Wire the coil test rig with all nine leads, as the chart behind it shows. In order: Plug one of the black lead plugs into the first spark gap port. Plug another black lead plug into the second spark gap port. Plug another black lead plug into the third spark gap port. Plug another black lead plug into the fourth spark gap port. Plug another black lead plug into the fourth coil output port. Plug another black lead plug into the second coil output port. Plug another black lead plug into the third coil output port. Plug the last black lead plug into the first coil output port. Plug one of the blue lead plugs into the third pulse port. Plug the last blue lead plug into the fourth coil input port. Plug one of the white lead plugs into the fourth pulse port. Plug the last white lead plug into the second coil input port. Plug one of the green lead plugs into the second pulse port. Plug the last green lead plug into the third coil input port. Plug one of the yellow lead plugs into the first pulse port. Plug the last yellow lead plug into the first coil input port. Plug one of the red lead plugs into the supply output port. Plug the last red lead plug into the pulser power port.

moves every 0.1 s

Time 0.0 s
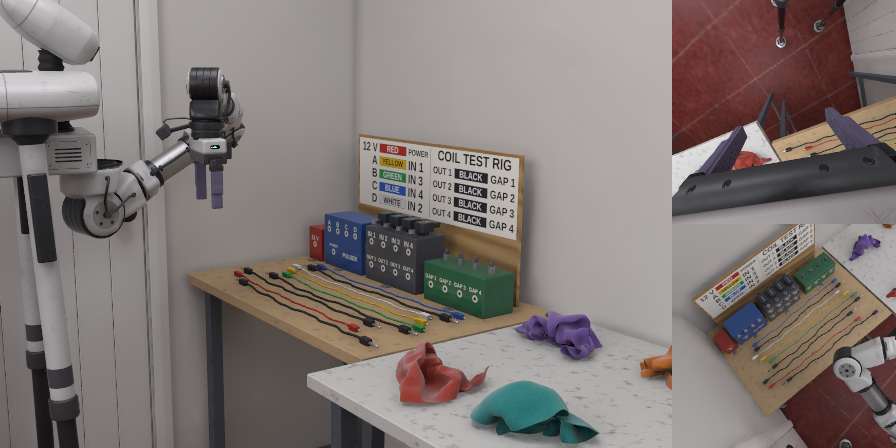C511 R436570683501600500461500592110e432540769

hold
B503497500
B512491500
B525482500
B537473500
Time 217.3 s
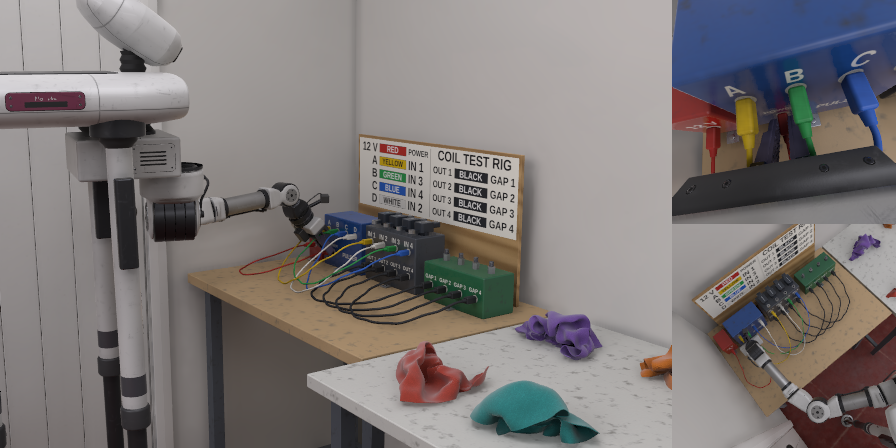C511 R492637878553577536556500417013e397599795

R506500504
R503500502
R500500500
R499500499
hold
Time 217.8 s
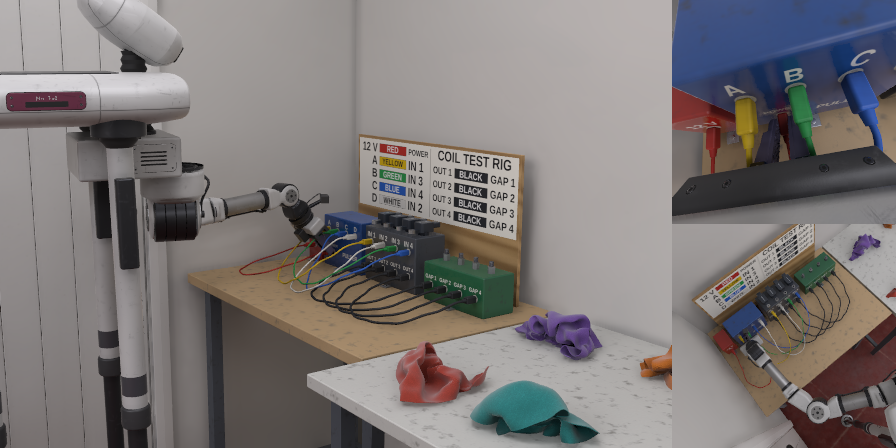C511 R492637878553576537556501417013e396599794

hold
R500500500500501500510
R500500499500501500505
hold
hold
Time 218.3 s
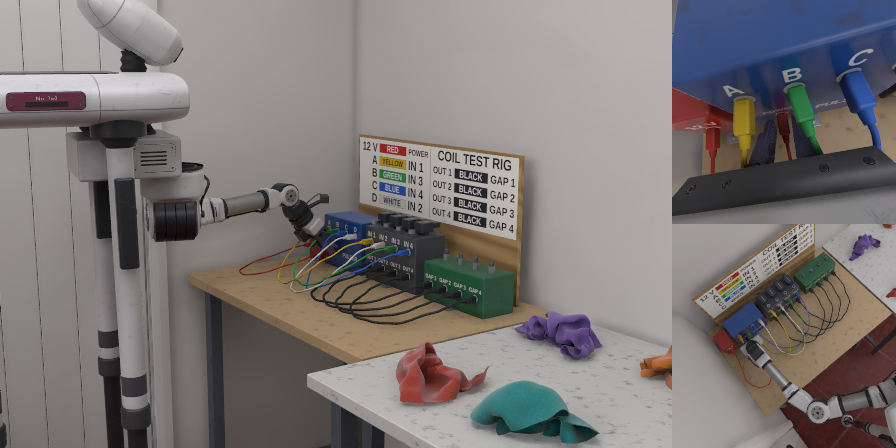C511 R492637878553576537556501417018e396599794

hold
hold
R499500500
R494500497
R489499493
R485498491
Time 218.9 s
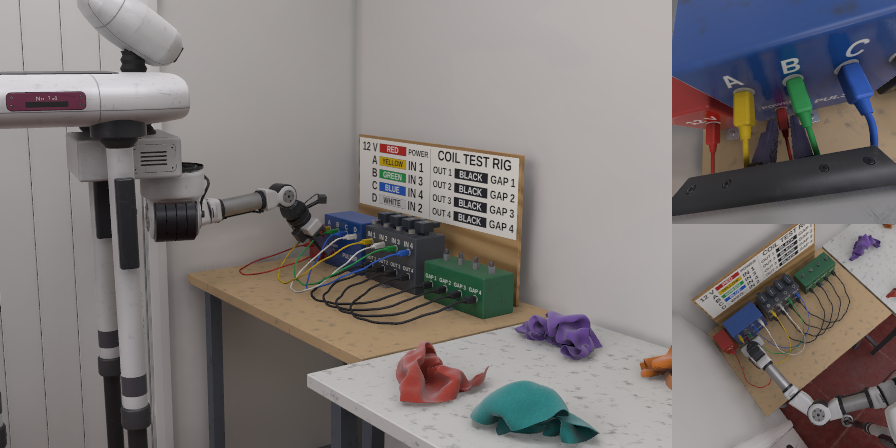C511 R490637877553576537556501417018e394599794

R485498490
R482498488
R480496486
R479490486
R480482487
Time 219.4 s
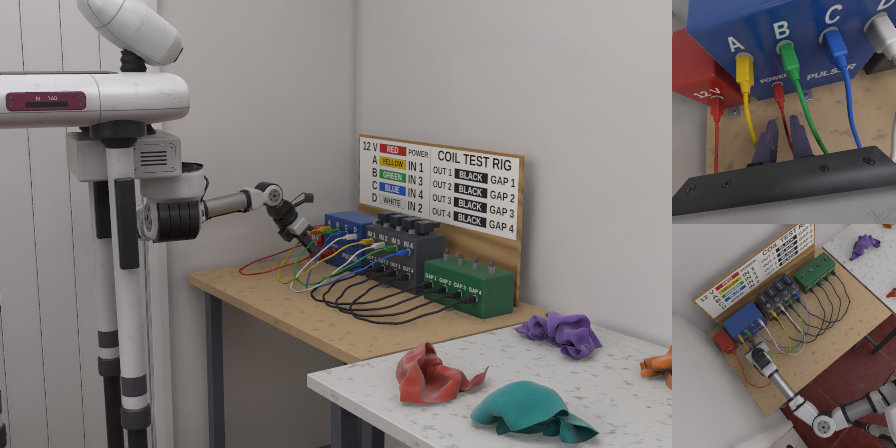C511 R480635871553576537556501417018e382600790

R483469488
R485458490
R489452493e491481499
R492456495e495483500
R497472497e498486501
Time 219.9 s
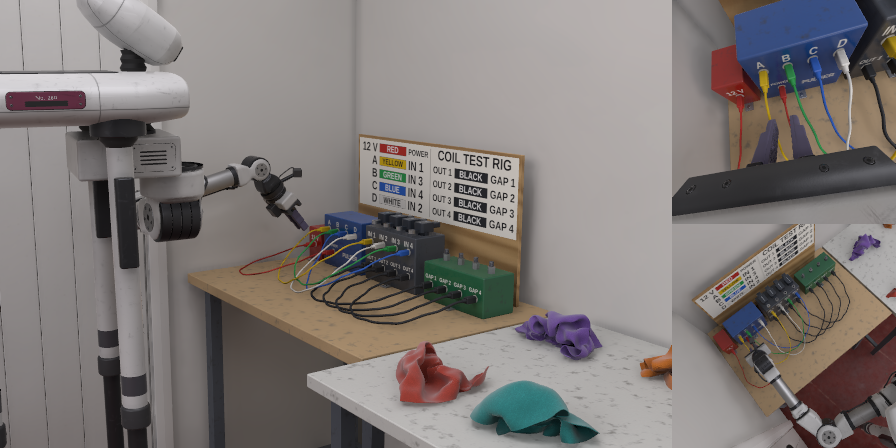C511 R474615866553576537556501417018e375592788

Re499495500
hold
hold
R501488489500500500540
R501475478500500500540
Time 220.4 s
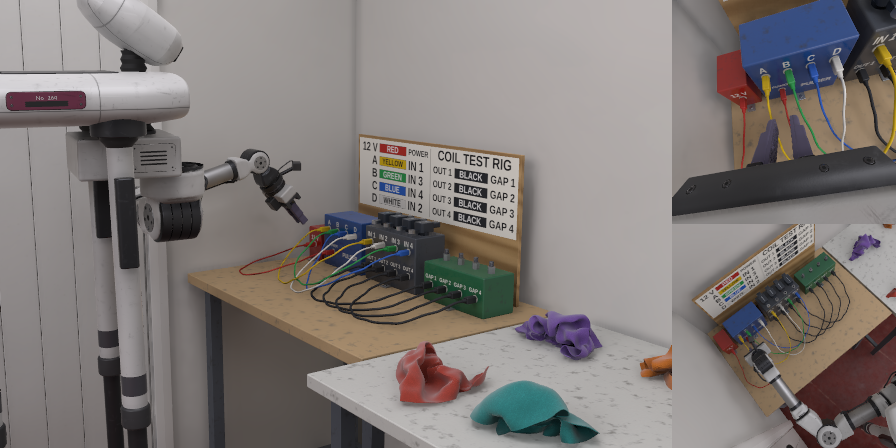C511 R473611864553576537556501417018e374590788

R502465470500500500540
R502465469500500500540
R503465468500500500540
R502466469499500500529
R502470473
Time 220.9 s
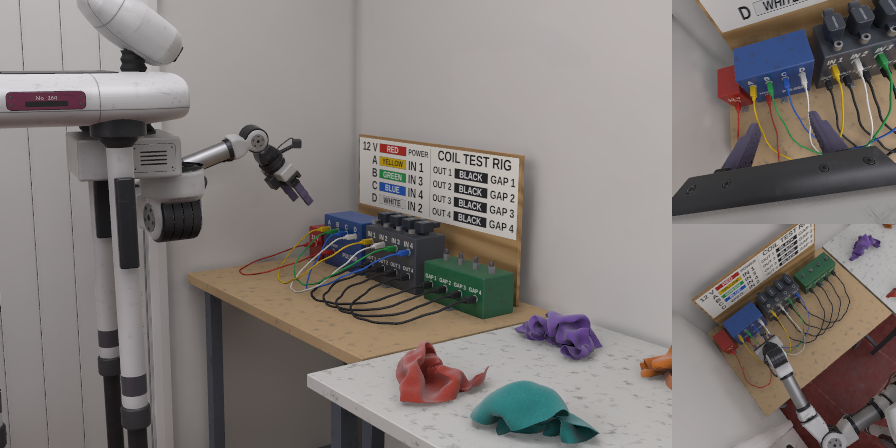C511 R475593848553576537556501417075e369581786

R501477479
R501487487
R501495495500500500500
hold
hold
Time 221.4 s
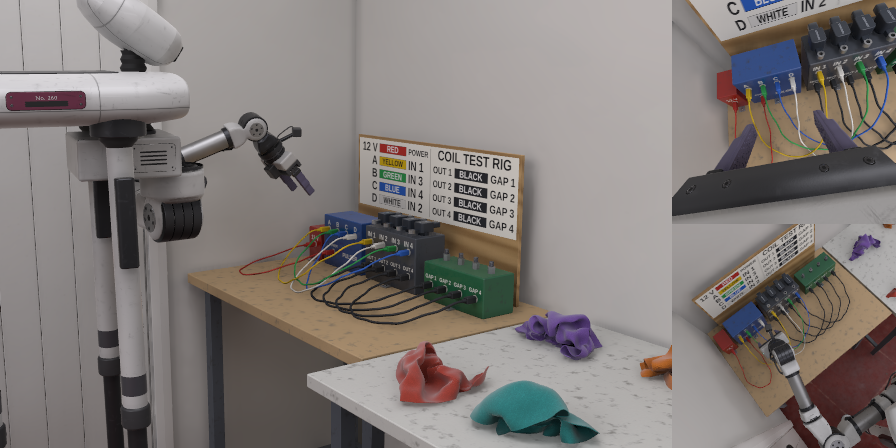C511 R475587842553576537556501417080e369577786

hold
hold
hold
hold
hold
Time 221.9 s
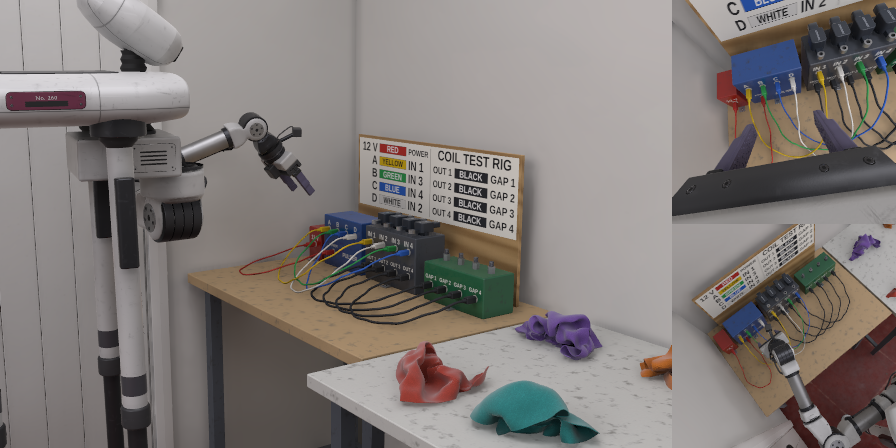C511 R475587842553576537556501417080e369577786

hold
hold
hold
hold
hold
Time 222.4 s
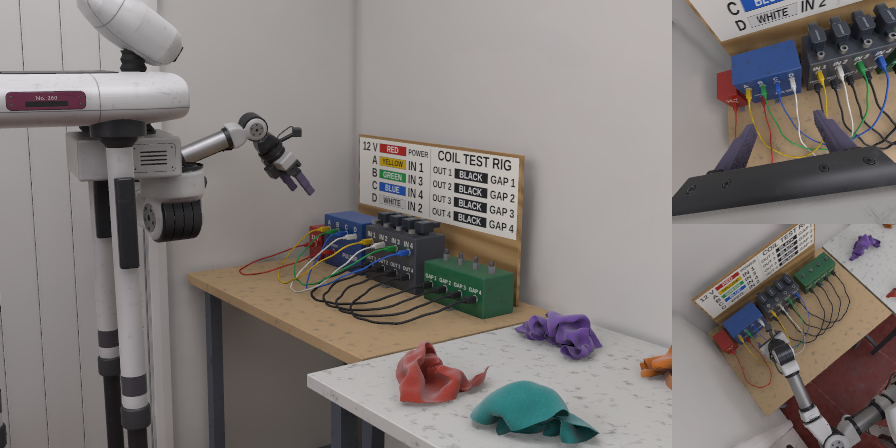C511 R475587842553576537556501417080e369577786

done
